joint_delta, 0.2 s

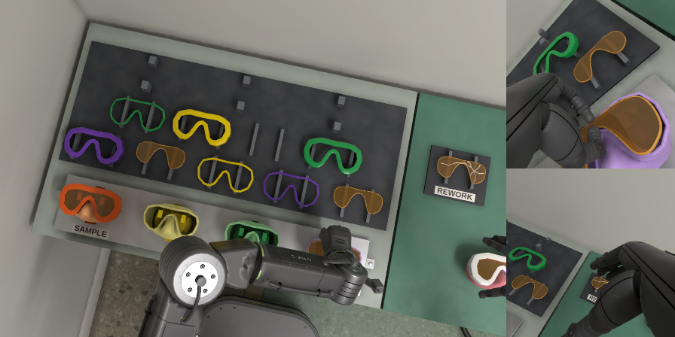R joints 122 84 -103 110 -75 63 -146, 483 -319 292, -1 46 -89, 100 3 0, 81, tips 12 -9 104, 18 87 105, 3 88 106, -10 88 102, -23 85 88. L joints 102 1 -114 96 73 -69 101, 465 -85 69, -20 2 -98, -98 -3 20, 1, tips 14 -29 90, 15 -47 92, 5 -37 56, -8 -35 50, -18 -34 45. Torso joints 654. Base. Camera 446 114 1146, 14 2 -99, 21 -98 1

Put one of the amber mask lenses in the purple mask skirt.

Rt500500500i500499500m500500500r500500500l500502499 L500500500500500500500501t500502500i500499500m500500500r500500500l500500500 B500500500
